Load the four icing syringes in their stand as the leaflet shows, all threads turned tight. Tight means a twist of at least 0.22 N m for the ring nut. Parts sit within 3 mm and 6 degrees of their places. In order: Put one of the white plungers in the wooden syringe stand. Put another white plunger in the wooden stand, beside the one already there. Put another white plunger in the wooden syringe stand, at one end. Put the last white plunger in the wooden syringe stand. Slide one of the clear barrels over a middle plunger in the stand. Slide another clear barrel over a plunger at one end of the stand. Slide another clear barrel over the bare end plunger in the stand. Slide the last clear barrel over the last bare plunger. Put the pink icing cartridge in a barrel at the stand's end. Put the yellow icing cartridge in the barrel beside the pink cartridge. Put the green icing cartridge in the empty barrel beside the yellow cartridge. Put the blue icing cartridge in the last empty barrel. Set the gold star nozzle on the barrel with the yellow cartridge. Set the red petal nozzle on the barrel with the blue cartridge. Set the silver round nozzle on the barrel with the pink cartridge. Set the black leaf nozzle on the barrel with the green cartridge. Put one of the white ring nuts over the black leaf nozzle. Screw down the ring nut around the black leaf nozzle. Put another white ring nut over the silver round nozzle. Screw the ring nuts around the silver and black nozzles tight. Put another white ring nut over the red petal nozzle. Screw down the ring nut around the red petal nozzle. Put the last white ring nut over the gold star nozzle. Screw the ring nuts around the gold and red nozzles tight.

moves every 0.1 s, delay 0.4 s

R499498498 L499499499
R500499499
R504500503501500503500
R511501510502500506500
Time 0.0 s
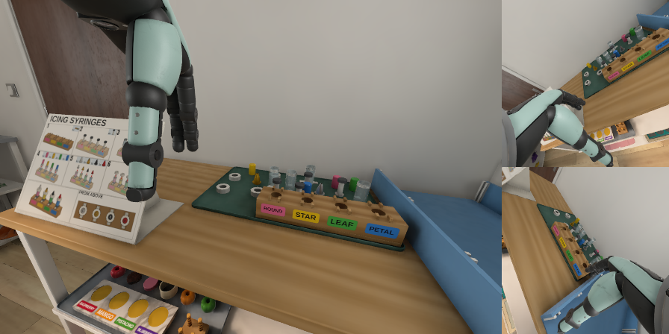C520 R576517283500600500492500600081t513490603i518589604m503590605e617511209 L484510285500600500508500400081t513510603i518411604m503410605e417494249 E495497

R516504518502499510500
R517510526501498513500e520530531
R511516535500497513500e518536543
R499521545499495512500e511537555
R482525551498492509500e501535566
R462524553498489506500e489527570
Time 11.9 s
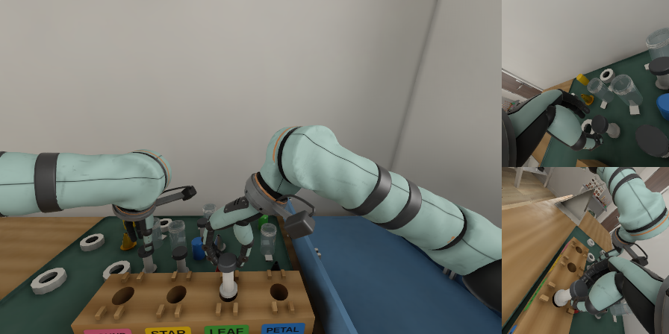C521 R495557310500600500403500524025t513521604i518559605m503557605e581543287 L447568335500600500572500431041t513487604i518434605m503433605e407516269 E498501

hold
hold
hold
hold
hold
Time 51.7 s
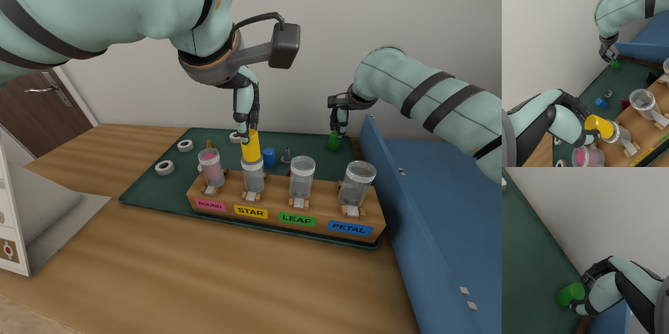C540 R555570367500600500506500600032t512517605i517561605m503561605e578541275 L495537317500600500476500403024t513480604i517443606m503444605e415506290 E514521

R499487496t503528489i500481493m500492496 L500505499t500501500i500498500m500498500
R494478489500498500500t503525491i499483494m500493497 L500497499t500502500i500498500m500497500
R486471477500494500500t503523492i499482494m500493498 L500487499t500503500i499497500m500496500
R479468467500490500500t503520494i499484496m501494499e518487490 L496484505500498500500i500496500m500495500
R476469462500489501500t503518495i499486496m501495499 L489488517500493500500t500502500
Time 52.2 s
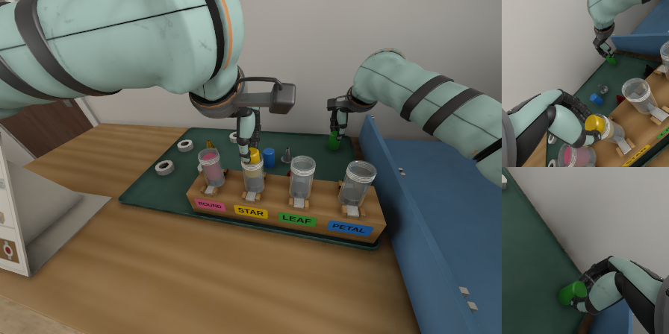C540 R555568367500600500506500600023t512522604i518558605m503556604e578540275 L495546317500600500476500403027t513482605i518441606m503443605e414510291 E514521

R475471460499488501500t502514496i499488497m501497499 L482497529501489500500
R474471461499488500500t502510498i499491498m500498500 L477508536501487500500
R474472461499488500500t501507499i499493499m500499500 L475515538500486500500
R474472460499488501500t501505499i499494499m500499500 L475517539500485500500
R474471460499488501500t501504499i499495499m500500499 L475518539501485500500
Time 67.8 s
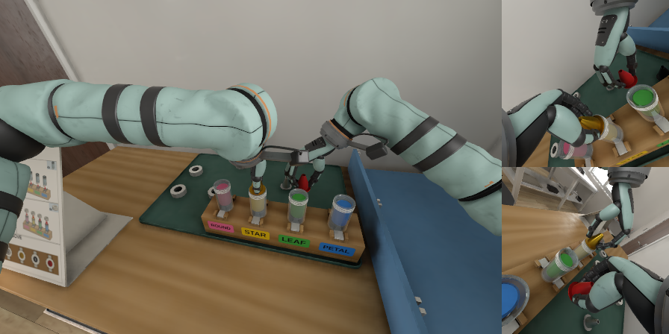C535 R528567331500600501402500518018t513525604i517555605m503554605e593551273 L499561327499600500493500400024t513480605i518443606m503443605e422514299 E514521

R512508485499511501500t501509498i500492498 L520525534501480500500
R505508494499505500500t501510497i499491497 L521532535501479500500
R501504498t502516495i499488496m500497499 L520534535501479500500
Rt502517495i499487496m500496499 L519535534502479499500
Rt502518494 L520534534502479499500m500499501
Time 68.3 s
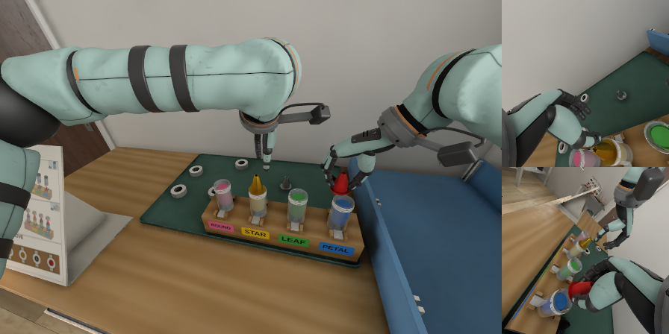C535 R540560316500600501416499554019t513524604i518555605m503555604e610547260 L505556338499600499516499401035t513484605i518436606m503438605e437511302 E514521

Rt502518494i499487496 L520534533502480500500
L517532527502484500500i499501499
Rt502516495 L512529520502488500500
L505521511502493499500
Rt502515496i500488497 L500513503
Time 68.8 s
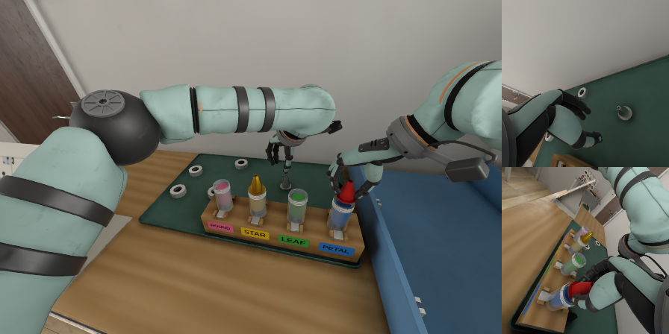C535 R541561315500600500417500556018t513524604i518555605m503554604e610547259 L517575358500600498553499415035t513484605i518436606m503437605e466526303 E514521

Rt502514496 L498506499501499500500
Ri500489497m501497499
Rt501513496i499490497 L499499498
Rt501511497i499492497m501498499
Rt501510497
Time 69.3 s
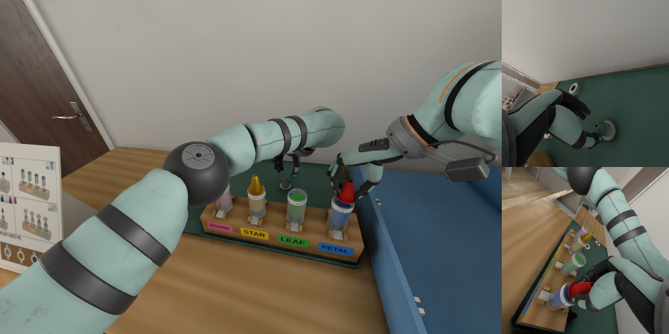C535 R541561315500600500417500556018t513524604i518555605m503554605e610547258 L521587366500600500566500425035t513485605i517437605m503437606e477538301 E514521

Rt501508498i500494498m500499500
R498498499t501507499 L497498498
R497499500t501510498i500492498 L496498498
R497499500m500498499
Rm500497499 L497499498
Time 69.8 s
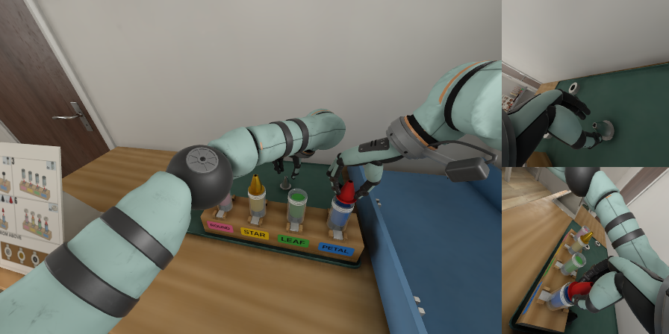C535 R541562315500600500417500556019t513524604i518555605m504555604e610547258 L522587366499600500566500425035t513485605i517437605m503437606e478538301 E514521

Rt501509498
Rt501508498m500498499
Rt501507498i499493498 L498500498
Ri499494499m500499500 L498506498
L498512498
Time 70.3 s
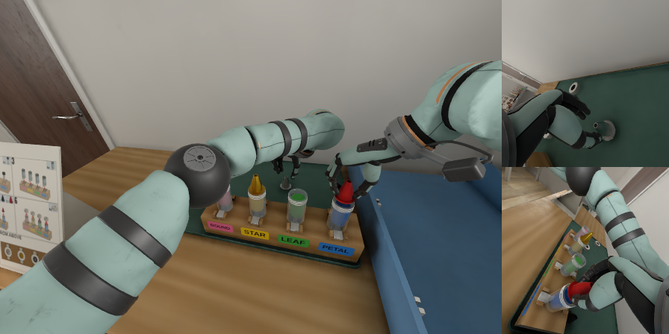C535 R541562315500600500417500556019t513524605i518555605m503555605e610547259 L521587366499600500566500425035t513485605i517437605m503437606e477538301 E514521

R499500498t502509498i500493498 L498516498
R500501498t502508498m500498499 L498517498t500495500i500503501m500505500
R499503499 L498514498i500504501m500506500
R499504499t501505499i499496499m500499500 L498510498t500495500i500504500m500506499
R499503499t500501500i499500500m500500501 Lt500495500i500507500m500506500
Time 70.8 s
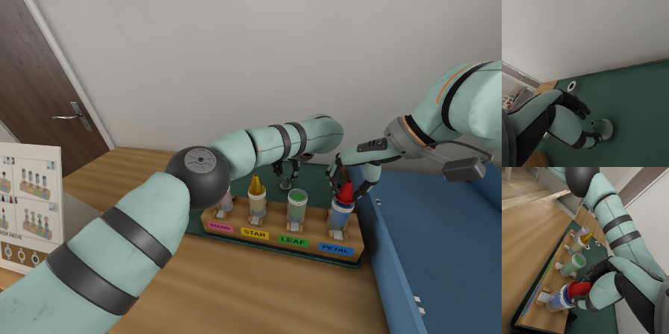C535 R541562315500600500417500556019t513523604i518555606m503555605e610547259 L521591366499600500566500425035t513485605i517437605m503437606e477540302 E514521

R499501499t500499500i500501500m500501500 Lt500495500m500504500
R498500499t500499500i500502500m500502500 Lt500493498i500505499m500503499
R498496499t500498500i500502500m500503500 L498495498500501499500t501483495i500511497m500505498
R499487499t500498500i500503500m500504500 L496487497500502499500t502479493i500514495m500506497
R500480501t500496500i500504500m500504500 L491477493500505500500t502483494i499513495m500505498
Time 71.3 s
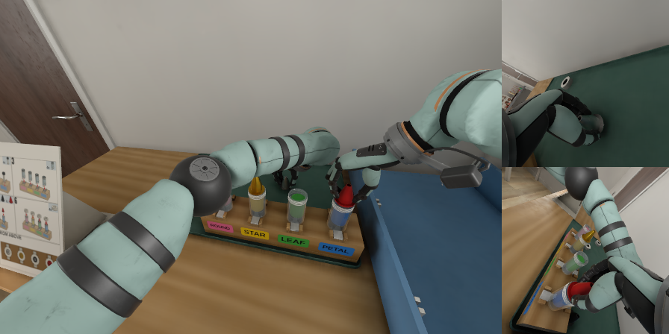C535 R541564315500600500417500556021t513522605i518556606m503555605e610549258 L521597365499600500566500425022t513479605i517443606m503444606e477543302 E514521

R502480507500501500500t500495500i500506500m500505500 L480469486500513500500t502484495i499514495m500506498
R504492514500502500500i500504500m500504500 L470464479500520500500t502485496i499512497m501504499
R506517521500503500500 L465463474499523500500t502486496
R509537525500503500500 L464464473499525500500t502487496i500511497
R511544526500504500500 L465465474499525500500t502489497i499509497m500503499
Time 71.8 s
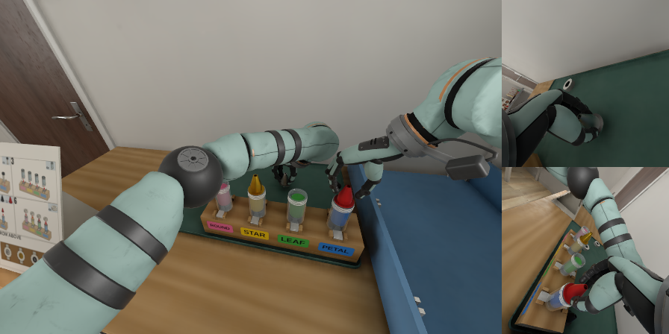C535 R541558317500600500417500556030t513518605i518561606m503560605e609545259 L517589363500600500558501418017t512476604i518444605m503447604e465533305 E514521

R510544524501504500500 L465464474499525500500t501492498i499507498m500502500
R508540519 L464464473499526501500t501493498i499506498
R505533513501502499500 L463465472499526501500m500501500
R502521507 L463470472498526501500t501494498
R500511502 L464480474498526501500t501493498
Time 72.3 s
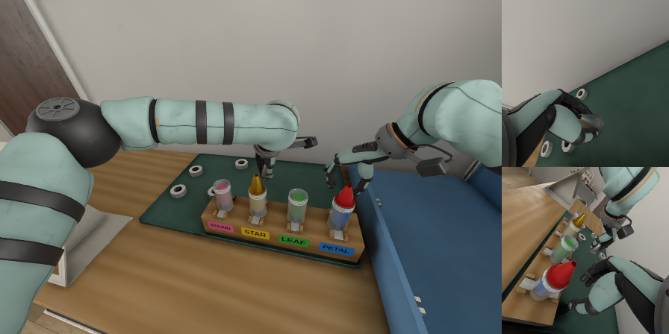C535 R546573329499600499421500561035t513516605i518563606m503563605e607556262 L501572350500600501520501402018t513476604i518444606m504447605e430519304 E514521

L468493477499523500500t501491498i500507498
L476504482499517500500t501488498i500508498m500502499
L487508490499510500500t501487497i500509498m500503499
L495507496
Lt501490497i499508498m500502499
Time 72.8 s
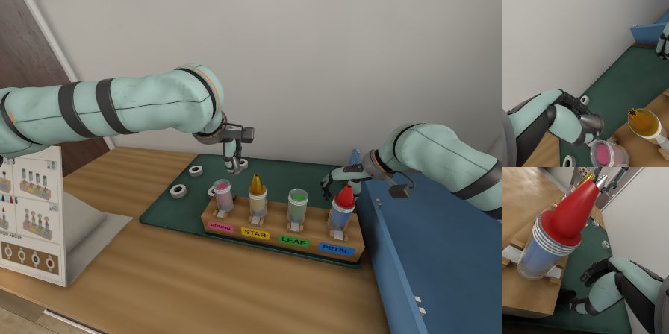C535 R549587334500600500422500563035t513516605i518563606m503563605e606563262 L482558336500600501472501404019t513477604i518445605m504447605e400521292 E514521

Lt501493498i499507498m500501499
Lt501495498i499506498
L500499498t501495499i499505499
Lt501493499i500506499
Lt501489498i500508498m500502500
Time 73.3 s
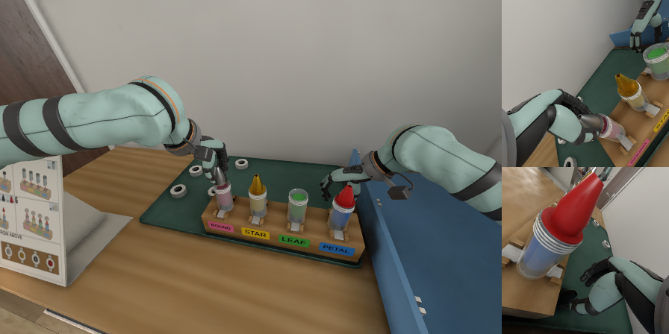C535 R549587334500600500422500563035t513516605i518563606m503563605e606562262 L476561333500600500460500408018t513476604i518444606m503447605e395523289 E514521

R501499499 L502499500t501487497i500509497
R502499499 Lt501489497
Lt501491498i499507498
R500498498 Lt501493499i499506499m500501500
Lt501494499
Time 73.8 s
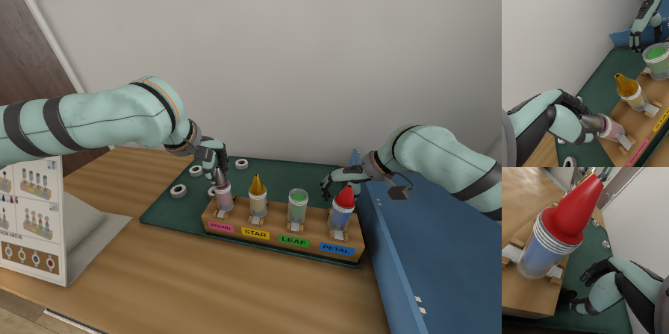C535 R549587334500600500422500563035t513516605i518563606m503563605e606563262 L477562333500600500460500408018t513477605i518445606m503447605e395523290 E514521

Lt501496499i500505499
R500502499 L501499500i500504499m500500499
R500508499 L501500501t500497499
R500514499 L500501500i500503499
R500518499t500502500i500499500 L500503499
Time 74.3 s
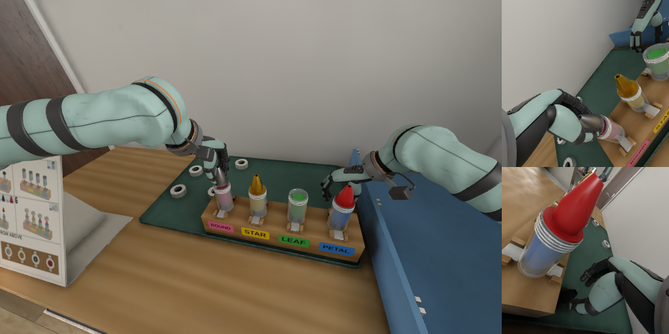C535 R549587334500600500422500563035t513516605i518563606m503563605e606563262 L477562333500600500460500408019t513477605i518444606m503447605e395523290 E514521

R499517499t500507500i500494500m500495500 L500504499t500498500i500501500
R500513499 L500503499t501500500i500500501
R500507499i500494500m500495500 L500501499t500501500i500499500m500499500
R500502498t500504500i500495500m500495500 Lt500502500i500498500m500498500
Rt500507498i500494498m500498499 L500493499t500502500i500498499m500497500
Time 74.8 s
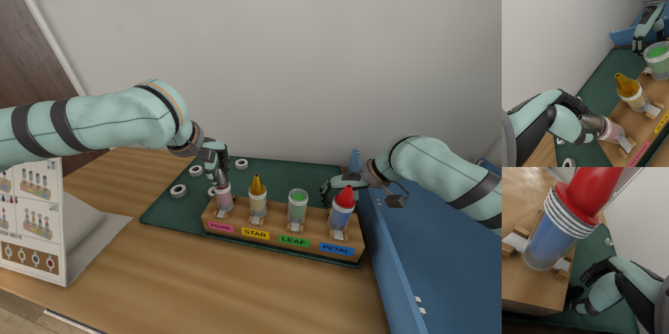C535 R549594334500600500422500563034t513517605i518563606m503563605e606567261 L477563333500600500460500408020t513478605i518444606m503447605e396524290 E514521

Rt502520493i499486495m500495498 L500485499t500501500i500499500m500499500
R500493499t504530486i499480492m500492496 L498477502500499500500t500505500i500495500m500494501
R499485499t503526489i499482493m500493497 L494472509500496501500t500510500i500490500m500489501
R496472497500502501500t503524490i499481493 L488483519500491501500t500514500i500486500m500484501
R492458495500503501500t503522491i499482494m501493498 L481504528500486500500t500513500i500487500m500486500
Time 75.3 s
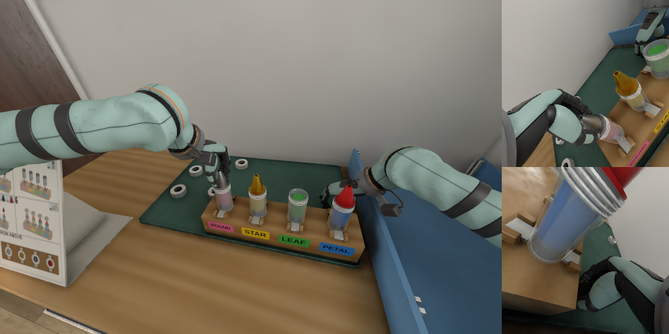C535 R549597334500600500422500563020t513523604i518556605m503556605e606569261 L477563334500600500460500408024t513480605i518442606m503444605e396524290 E514521

R487452493500504500500t504521492i499484494m501494498 L477518535501483500500e501506504
R482452491500506500500t504518494i498486496m501495499 L475523538501482500500
R477454489500508500500t503515495i498487496 L475524538501482500500
R472456486500510500500t503513496i498489497m500496499 L476525538501481500500
R468462484500511500500t502512496i499489497m500497499 L476525538501481500500
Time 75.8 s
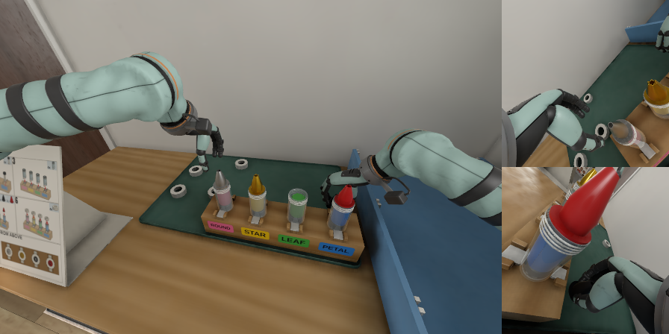C535 R546583333500600500424499565017t512526604i519556605m503555604e606559263 L471557344500600499475499403054t513494605i518427606m503428606e397523291 E514521

R466468484500511500500t502511497i499490497 L475524537501482500500
R467481484500511501500t502510497m500498499 L475524538501482501500t500499500
R469497485500511501500t502512497 L476524538501482501500
R478506489500508501500t502513496i500489497m500497499 L477525538501482501500
R490508494t502515496i500488497 L476525538502481501500
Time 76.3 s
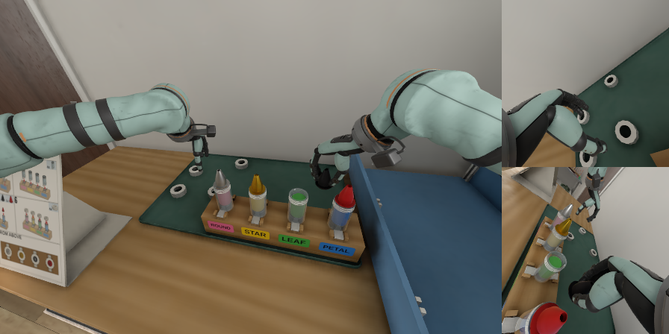C535 R530559326501600500439500579019t513525604i517556605m503555605e600541267 L456572368501600499513499401059t513497605i518425606m503426605e401528296 E514521

R498505497t502515495 L479523533502484500500
R500501497i499488496 L484523525502488500500
R500499498500500500500t502514496i499488496 L490519515502492501500
L495512506501496501500
Rt501512496i499489497 L498506501
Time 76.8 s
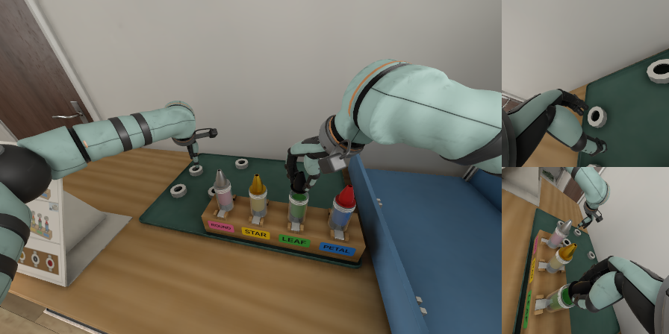C535 R520561321500600501448499586018t513525604i518556605m503555604e597538269 L444585387500600499543499410058t513496605i518425606m503426605e412537304 E514521

R501498498
Ri500490497
hold
Rt502514496i500489497
Rt502515496
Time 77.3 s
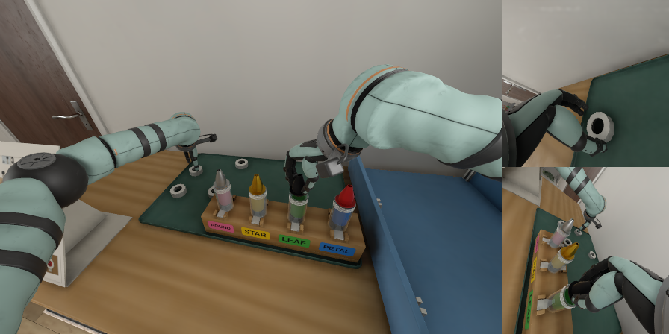C535 R520561321500600500448499585019t513525604i517556605m503555604e596538269 L440593393500600499551500414058t513496605i518425606m503426605e416541307 E514521

Rt502515495i499488496
L501498498
hold
Rt502514496i499489497 L501497498
hold
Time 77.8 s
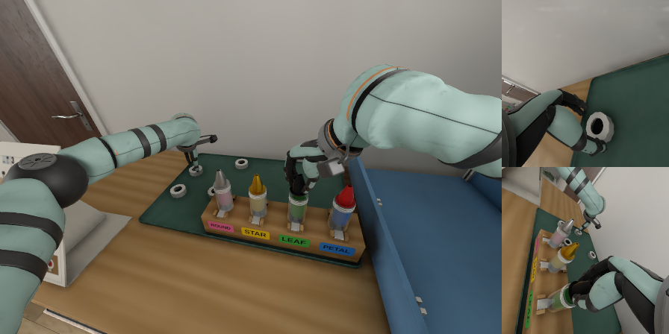C535 R520561321500600500448499585018t513525604i518556605m503555604e596538269 L440593393500600500551500414058t513496605i518425606m503426605e416541307 E514521

hold
R501500499 L500504498
R501501499 L500511498t500499500m500503500
R501503499t503513497 L501512499t500493500i499505500m500505500
R501505499t502509497i499492497m500498499 L501509499t500491500i499509500
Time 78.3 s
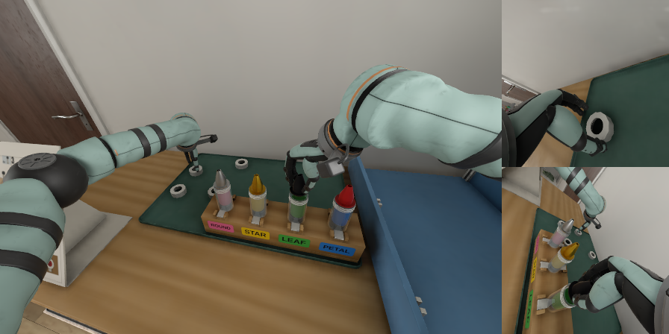C535 R520561321500600500448499585018t513525604i518556605m503555604e596538269 L440593393500600500551500414058t513496605i518425606m503426605e416541307 E514521

R501504498t501503499i500497499m500499499 L500504498t500497500i500509500m500505500
R500502498t499500500i500501500m500501500 Lt500497500i500502500m500505500
R500500498t500499500i500502500m500502500 L500499498t500494499i500501499m500502499
R500498498t500499500i500502500m500503500 L500498498t501478496i499510498m500505498
R501489499t500498500i500502500m500503500 L502490497t503466490i499520496m501510497
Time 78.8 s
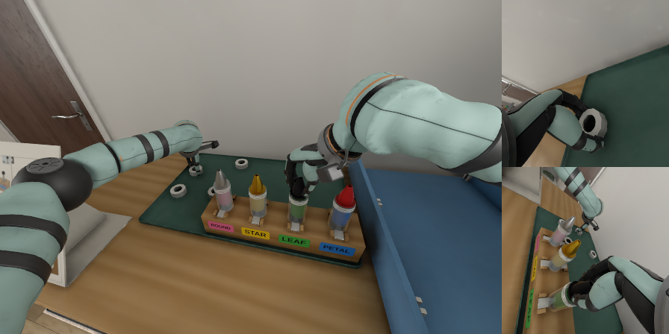C535 R520564321500600500448499585019t513524604i518556605m503555604e597539269 L440598393500600500551500414047t513490605i518431606m503431605e416544307 E514521

R502479499t500498500i500502500 L505481494t503465489i499522495m501512497e503490500
R509470500500499500500t500492500i500507500m500508501 L516474485i500524495m501515497e501483497
R519466502500497500500t500487500i500512500m500513501 L527471475t502471492i500522496m500514497
R535475506500493500500t500485500i500514500m500514501 L533471469500499500500t502476494i500517497m500511498
R547487509500490500500i499510500 L536473467t501481496i499513498m500508498
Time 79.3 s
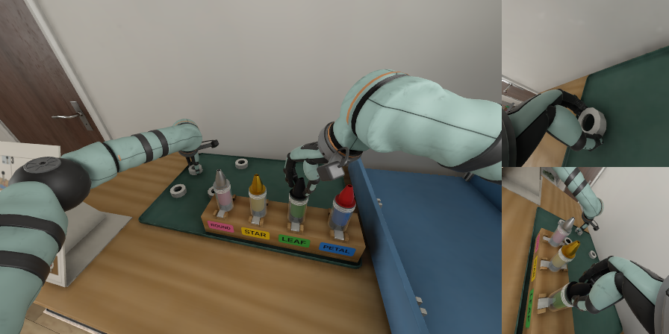C535 R520560321500600500448500585025t512522604i518559605m503558604e597537269 L441595392500600500551500414042t513486604i517431605m503432605e415541306 E514521

R554494511500490500500t500493500 L537475467t501486498i499509499m501506499
R554495511500490500500 L537475467t500490499i499507500m501505500
R553495511500490499500 L536474466t500492499i499505500m501504500
R553495511500490499500 L536474466t500492499
R553495510500489500500 L536474467t501488499i500506499m500505499
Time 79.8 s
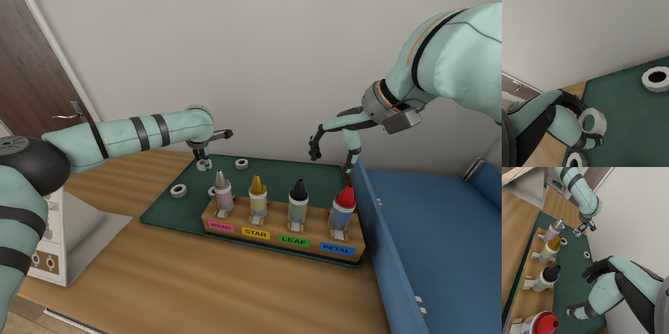C535 R540550326499600500437500578055t512506604i518574605m503573605e604537263 L458581377500600501552501414043t513488605i518432605m503433605e415531304 E514521

R552496510501490499500 L536474467t501482497i500510498m500507498
R545499509501491499500 L536475466t501478496i500513498m500508498
R536503507500493499500 L536474466
R521506504500496499500 L536474467
R508506501 L536474467t502480497i499512499
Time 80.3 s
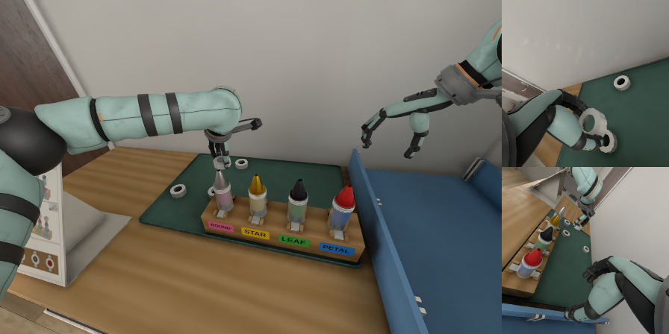C535 R569548332499600500423499564057t512504604i517574605m503574605e609540259 L477568359500600501552501415044t513489605i518432605m503433605e423520303 E514521

R501503500 L535475467
R499500499 L535476466
L536481465t501482497i500511499
L537487465i500510499m501507499
L536494466t501483497
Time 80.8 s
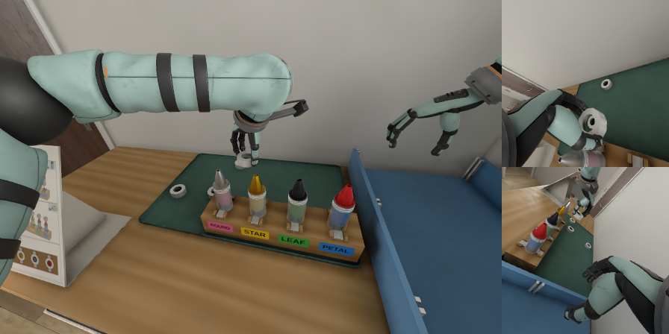C535 R580551334500600500418500558057t512504604i517574605m503574605e609541259 L497555342500600500552500415043t513488605i518432605m503433605e437507298 E514521

L532501469
L521514479
L509525490
L501522497
L499512499
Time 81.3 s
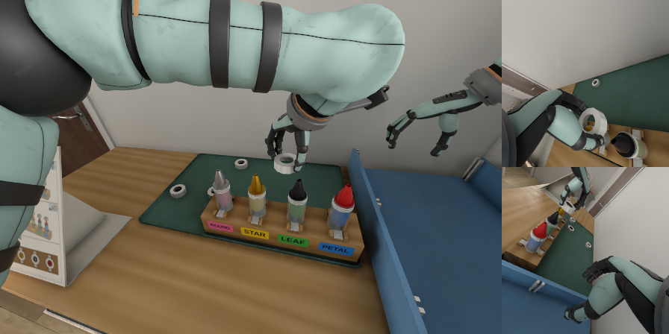C535 R580551335500600500418500558057t512504604i517574605m503574605e608541260 L517550324499600500552500415043t513488605i518432606m504433605e456498290 E514521

L498504499
Le500506505
hold
hold
hold
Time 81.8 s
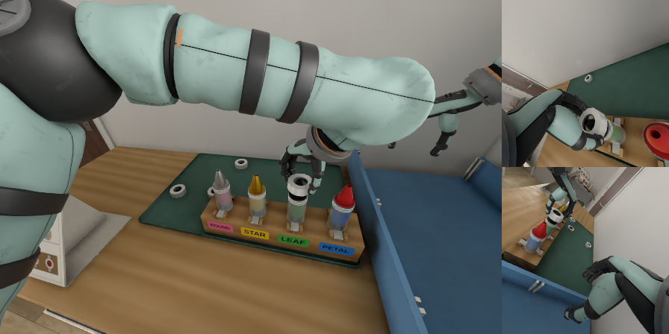C535 R580551334500600500418500558057t512504604i517574605m503574605e608541259 L520560321500600500552500415043t513488605i518432606m504433606e459501291 E514521

hold
R498498499 L498499499
R497498499 L497499500
hold
hold
hold
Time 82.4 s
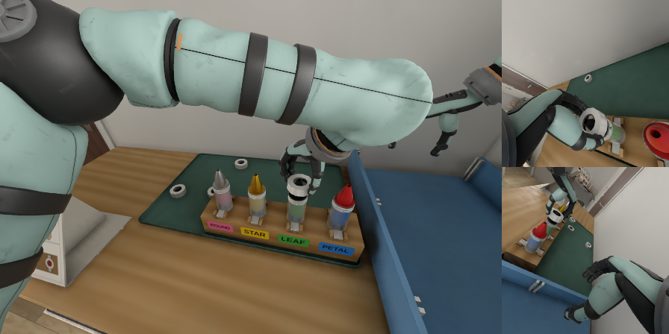C535 R580551335500600500418500558057t512504604i517574605m503574605e608541259 L520560321500600500552500415043t513488605i518432606m504433606e458502292 E514521

L499500499
L499503498e502501500
L499506498e503500499
L498508499e503501500
L498507499
L499506499
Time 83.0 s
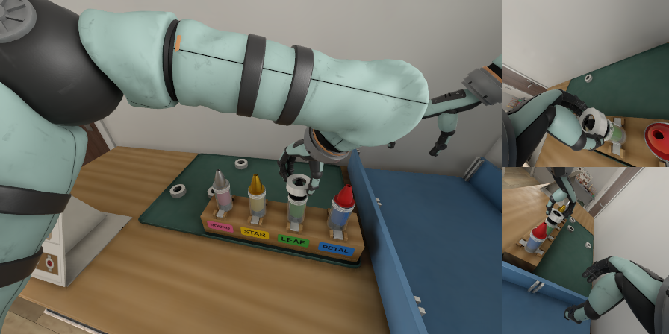C535 R580551335500600500418500558057t512504604i517574605m503574605e608541260 L519560321500600500552500415043t513488605i518432606m504433606e458501292 E514521

L499504500
L498502500500504500500t500487498i499508499m500505499
L498500499500522500500t500496500i500503500m500502500
R497497498t500499500i500501500m501502500 L498500499500541500500t500499500i500501500m500501500
R493492498500499500500 L498500500500550499500i500501500m500501500
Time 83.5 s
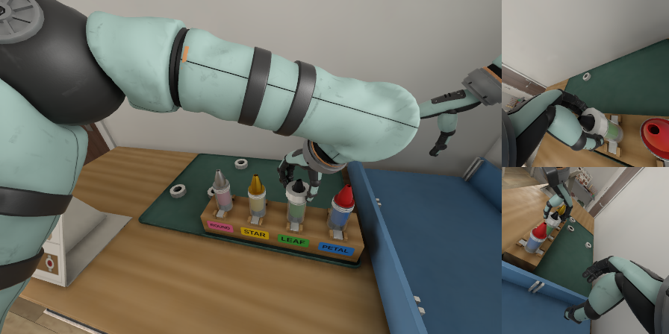C535 R580551335500600500418500558057t512504604i517574605m503574605e608541260 L519565321500600500552500415043t513488605i518432606m504433606e459502292 E514521

R488488497500498500500 L498499500500549499500t499500500i500499500m500499500
R474491494500496500500m500501500 L498499500500532500500t500501500i500499500m500498500
R460496490500495500500 L499498499500514500500t499503500i500497500m501496500
R453500488500494500500 L500498498500505499500t499506500i500494500m501493500
R451502488500493500500 L499497499i500495500m500495500
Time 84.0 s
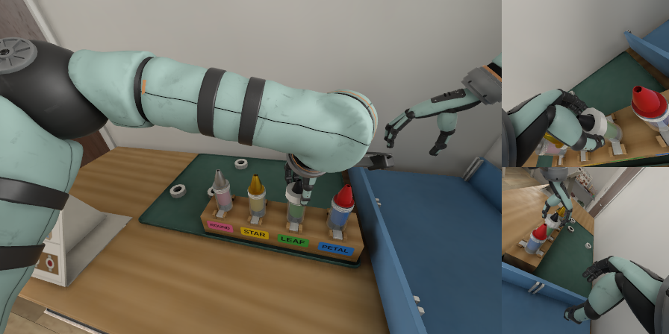C535 R578549334500600500418500557059t512503604i517575605m504575605e608540260 L519565322500600500494500400046t514490605i518431606m503433606e441513302 E514521

R450502488500493500500 L499490499t499503500i500498500
R449502488500493501500 L497481500500498500500
R450503488500493501500 L484475506500492500500
R450503488500493500500 L471473513500485500500
R451504488500494500500 L460477518500480500500e480489491
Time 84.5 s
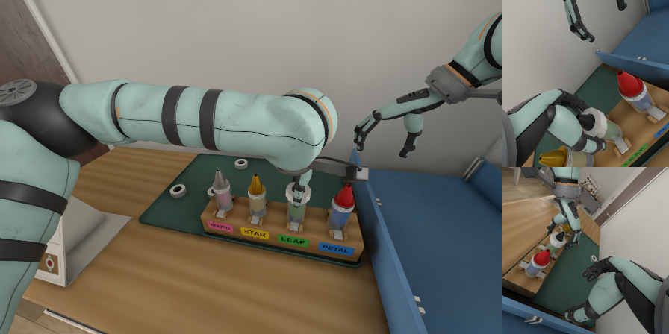C535 R556549329500600500412500548060t512503604i517575605m504576605e604541264 L519565322500600500472500404057t513495605i518425606m504426606e437515303 E514521

R454508489500494501500 L454482521500476500500e478493492
R464515492500495501500 L452487523500475500500e480493491
R476520494500496501500 L452491523500474501500
R488516496 L451495523500474501500
R496510497 L451499523501474501500
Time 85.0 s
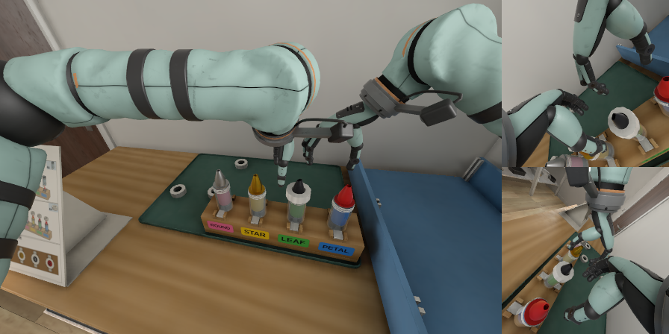C535 R529552324501600500407500537060t512503604i517575605m504576605e594542272 L506553328501600500497500400057t513496605i518426606m503426606e428509298 E514521

R499509498500500500500 L453505522501474501500
R500510498 L454512522500475501500
R500510499 L458522520500478501500
R501509500t500503500i500498500m500497500 L460531519500479501500
R500505499t500505500i500496500m500495500 L462534518500480501500
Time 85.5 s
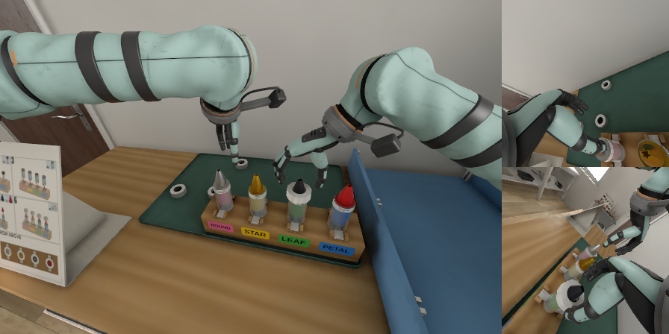C535 R520560322500600500405500532060t512503604i517575605m504576605e592547273 L479551341501600500544500410057t513496605i518426606m503426606e418506293 E514521

R500501499 L462533518501480501500
Rt500505500i500496500m500495500 L462533517501480501500
R500499498t500505500i500496500m500495500 L463533517501480500500
Ri500496500m500495500 L463533517501480500500
Rt500504500i500498500m500499500 L464533516500481501500
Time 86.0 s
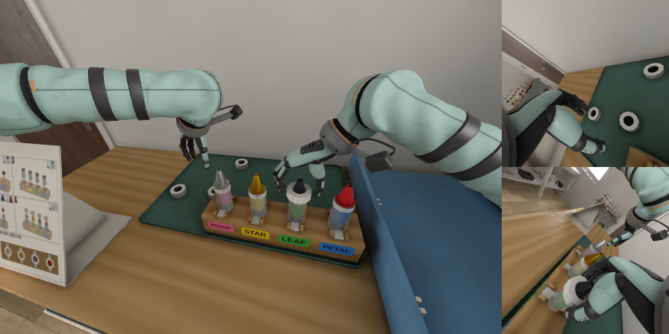C535 R519565321500600500405500532054t512506604i517573605m504573605e593550273 L457566353500600499576499435057t513496605i518426606m503426606e413512295 E514521

Rt501518498i500490499m500495499 L470531514500484501500
Rt503531493i500481497m500491498 L478527510501488500500
Rt503533491i500479496m500489497 L488519505501494500500
Rt503530492m500488497 L495511501501498500500
Rt502524495i499483497m500490498 L499504499
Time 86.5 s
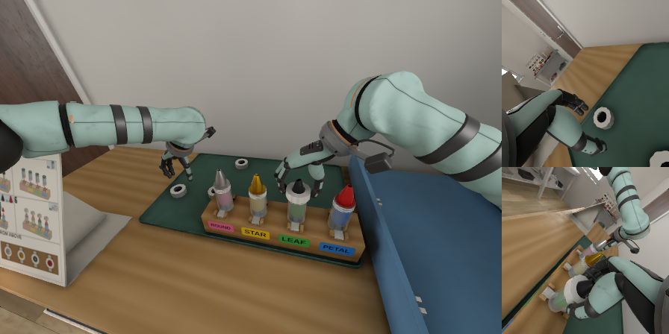C535 R519565321500600500405500532047t512510605i517569605m504568606e593550273 L437585363500600499595500468057t513496605i518426606m503426606e412522300 E514521

Rt502518497i499487498m500492499
Rt502513498i499490499m500494499
Rt502510499i499493499m500496499
Rt501508499i499495499
Rt501506499i500496499m500497499
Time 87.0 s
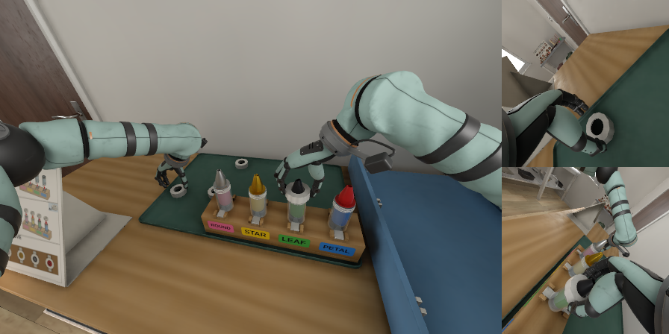C535 R519565321500600500405500532043t512512605i518568605m503567605e593550273 L432593365500600500597500476057t513496605i518426606m503426606e412526301 E514521

R502499499t501508499 L502497498
Rt501512499i500493500m500496500
R502498498t501517498i499490499m500495499 L502498498
Rm500494499
hold
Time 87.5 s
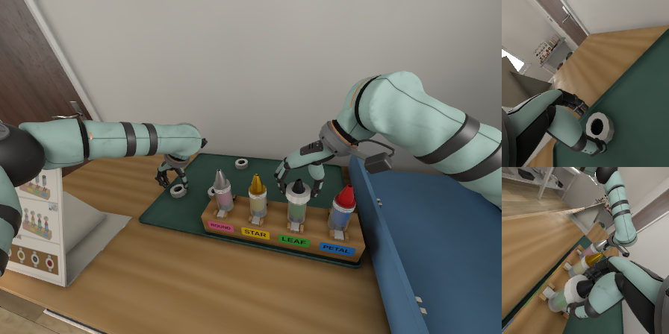C535 R520565321500600500405500532045t513510604i518568605m503567605e593550273 L432593365500600500597500476057t513496605i518426606m503426606e412525301 E514521

Rt501514498
Rt501513498i500491499m501495499 L500500498
Ri500492499 L500506499
Rt501512498 L500510499t500497500i500503500m500504500
L500510499t500492500i500509500m500505500
